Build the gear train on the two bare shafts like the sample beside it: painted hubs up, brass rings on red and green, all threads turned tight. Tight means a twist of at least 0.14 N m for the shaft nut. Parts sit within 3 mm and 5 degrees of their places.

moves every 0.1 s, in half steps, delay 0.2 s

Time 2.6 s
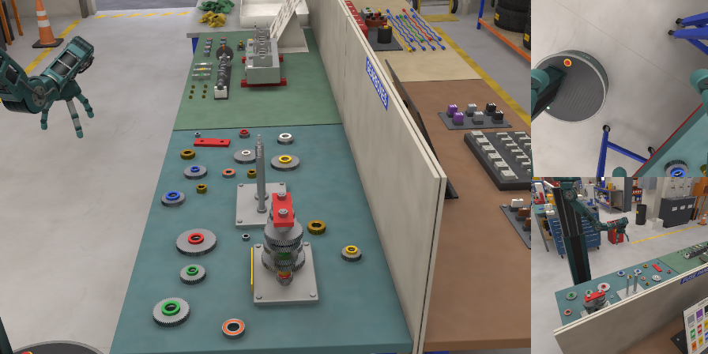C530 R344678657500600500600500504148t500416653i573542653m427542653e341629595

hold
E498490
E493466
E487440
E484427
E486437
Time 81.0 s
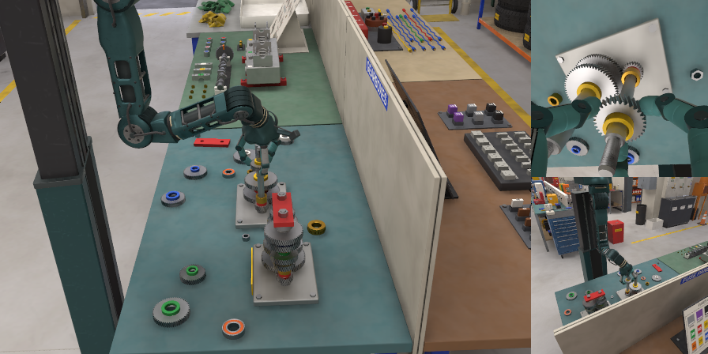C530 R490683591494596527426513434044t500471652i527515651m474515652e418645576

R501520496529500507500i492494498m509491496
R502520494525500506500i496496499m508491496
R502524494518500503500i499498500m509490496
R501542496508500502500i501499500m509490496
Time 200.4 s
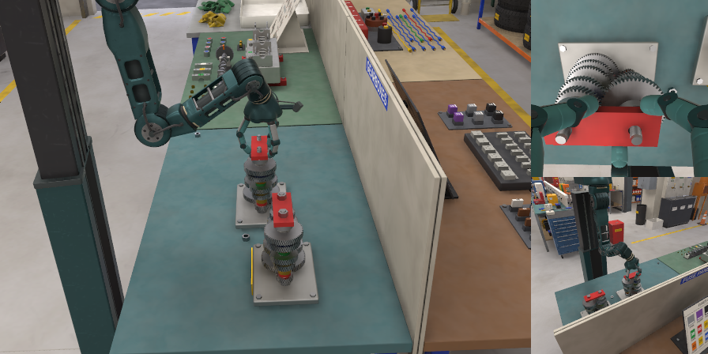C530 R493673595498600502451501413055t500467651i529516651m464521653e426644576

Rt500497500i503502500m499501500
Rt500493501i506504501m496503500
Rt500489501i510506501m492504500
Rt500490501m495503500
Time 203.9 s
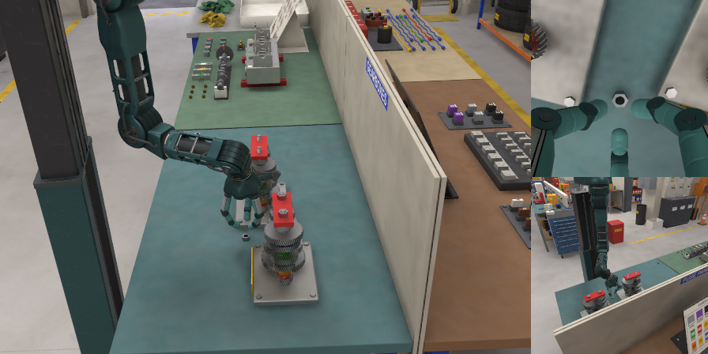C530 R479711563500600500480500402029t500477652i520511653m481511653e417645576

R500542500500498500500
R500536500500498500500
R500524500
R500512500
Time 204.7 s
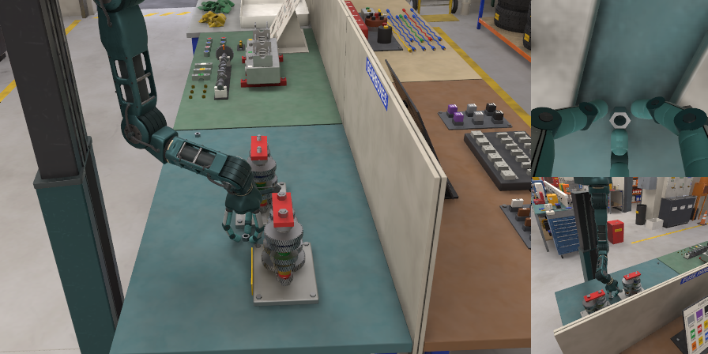C530 R479721563500600500482500402028t500477652i519511653m481511653e420645575

Rt500505500
Rt500505500i495497500m505497500
Rt500505500i495497500m505497500
Rt500503500i499500500m501500500
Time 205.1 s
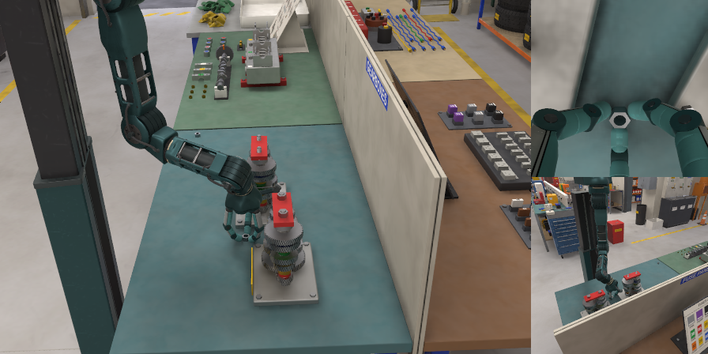C530 R479721563500600500482500402019t500482652i515509653m485509653e419645575

R500502500t500504497i493496496m507496496
Rt500509495i487493492m513493492
Rt500512493i483490489m517490489
Ri484491490m516491490
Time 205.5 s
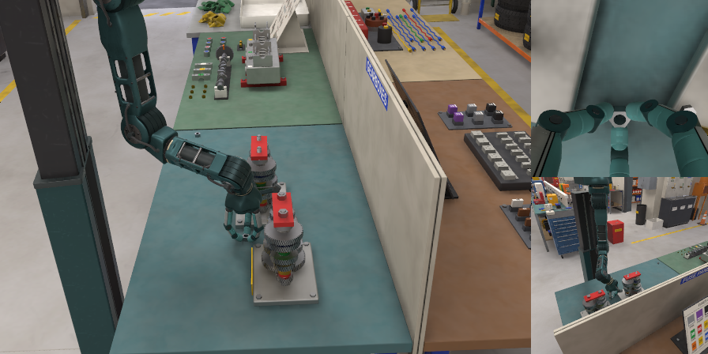C530 R479721563500600500482500402014t500484652i514508652m487508652e419645575

hold
Ri485491491
hold
R500496500
R502476499
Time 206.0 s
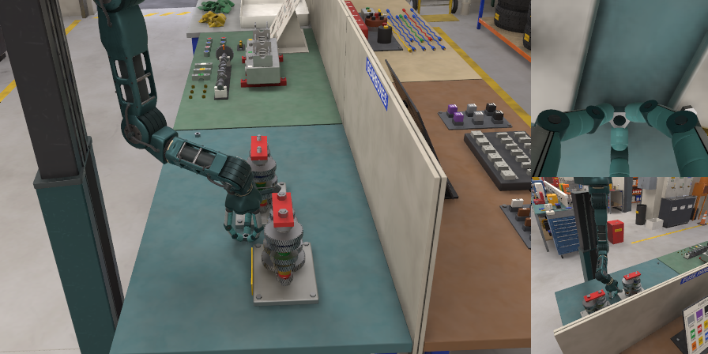C530 R479721563500600500482500402014t500485652i513508652m487507652e420645575

R503450497500502500500
R505422491500508500500
R507402490500514500500
R512392495500518500500
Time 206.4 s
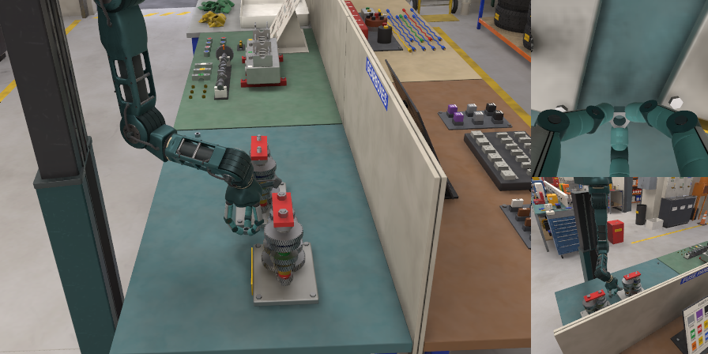C530 R480710562500600500479500402014t500485652i513508652m487507652e418645575

R517390505499520502500
R527396523499520502500
R536402540500520500500
R538406553500520500500
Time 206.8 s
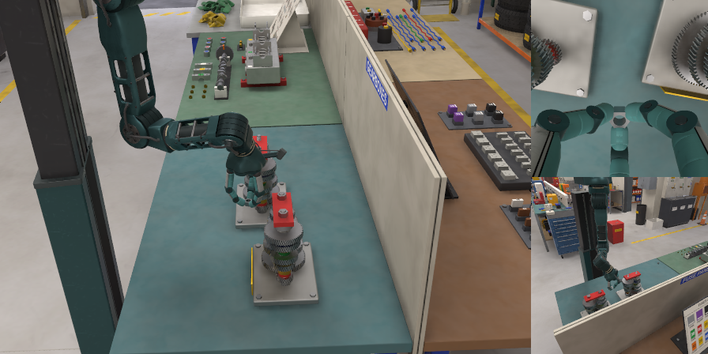C530 R485684564500600499464499407014t500485652i513508652m487507652e420645575

R537412564502518501500
R534422573502518501500
R530432580502520501500
R516450591502522501500
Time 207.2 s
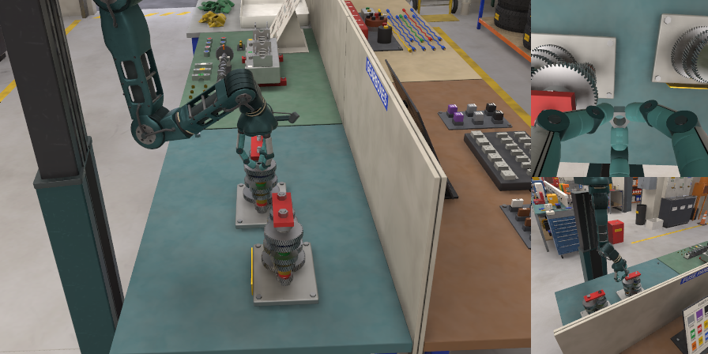C530 R492668577500600499453499412014t500485652i513508652m487507652e428644573

R501468599502522501500
R486488600500522500500
R478500594500524500500
R480510571502518499500
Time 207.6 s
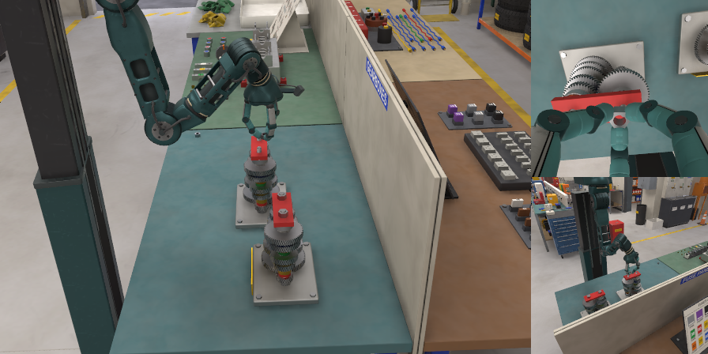C530 R492660600499600499437499422014t500485652i513508652m487507652e431644577

R488514547502512499500
R494510521
hold
hold
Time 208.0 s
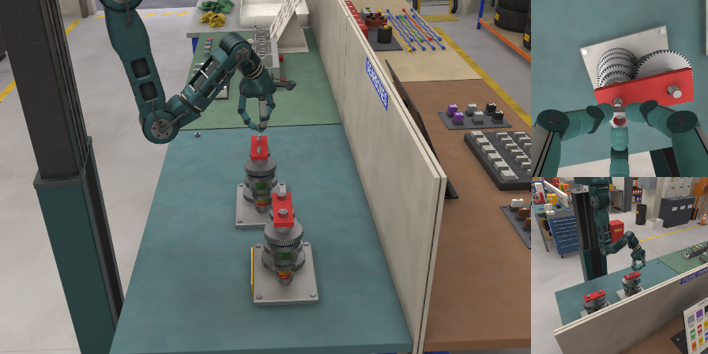C530 R490662609500600500431500428014t500485652i513508652m487507652e428644579

hold
R500514500
R500526500
R498524499
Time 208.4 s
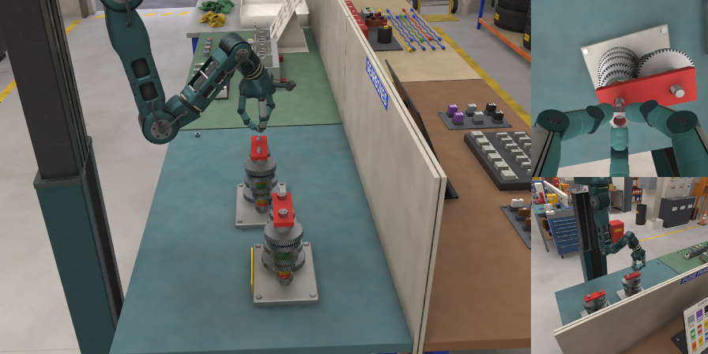C530 R490663609500600500431500428014t500485652i513508652m487507652e427644579

R498516499
R500512500
R502510501
R500506500
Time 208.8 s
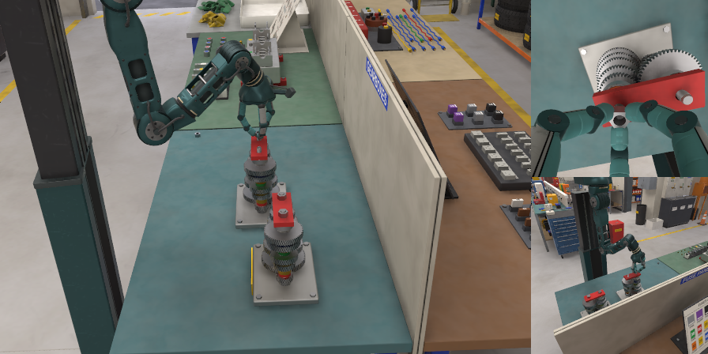C530 R490668609500600500431500428014t500485652i513508652m487507652e424645578

hold
hold
Rt500506498i492495496m508495496
Rt500499500i499500500m501500500
Ri501500500m499500500
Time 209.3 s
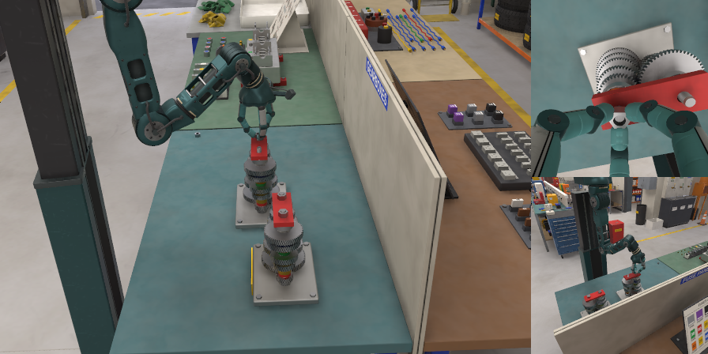C530 R489668609500600500431500428016t500483652i514508652m486508652e424645578

Rt500499500i501501500m499501500
Rt500498500i502501500m498501500
Rt500497500i502501500
Rt500494500i505503500m494503500
Ri505503500
hold
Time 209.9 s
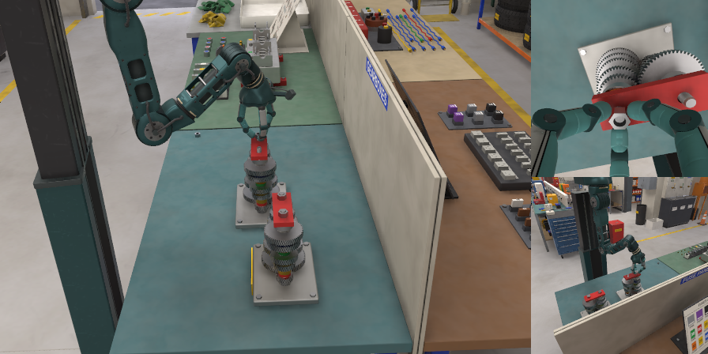C530 R490668609500600500431500428023t500480652i517510652m483510652e424645578

Rt500498500
R506500506
R518500518
R514498523
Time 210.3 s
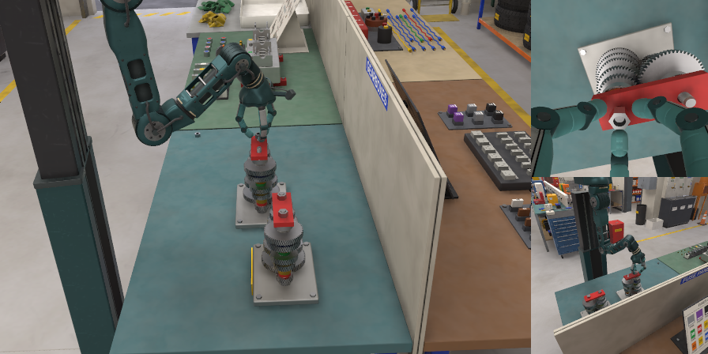C530 R490668609500600500431500428031t500476652i521512652m479512652e424645578

R492500519
R477500508
R468500496
R467502486
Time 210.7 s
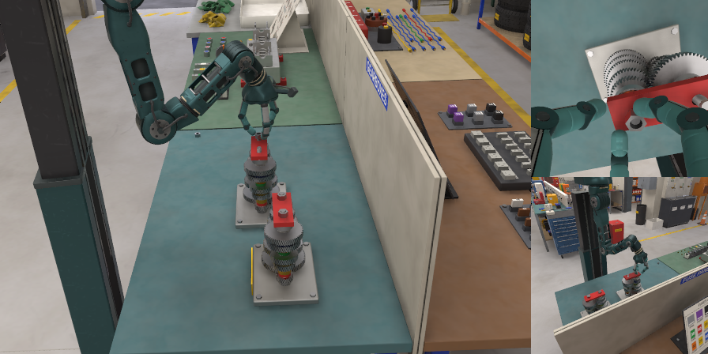C530 R490668613500600500431500427035t500476652i524514653m479512652e425644579

R473500477i494497498
R489500474i494497498
R504502472i498499500
R516502474
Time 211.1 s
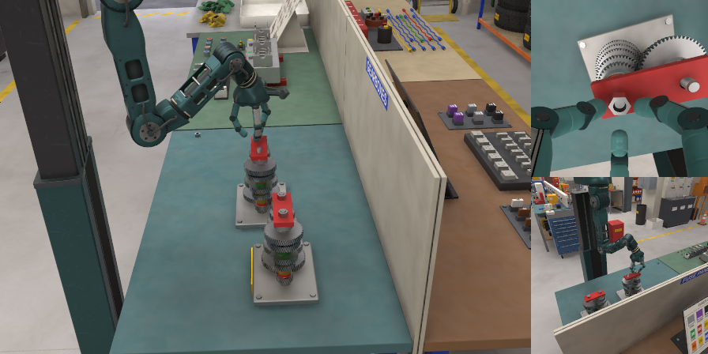C530 R485668609500600500431500427032t500475652i521512652m479512652e420645577

R527502475i501501501
R531502482t500506499
R528500496500502500500t500507499
R523500513t500503500
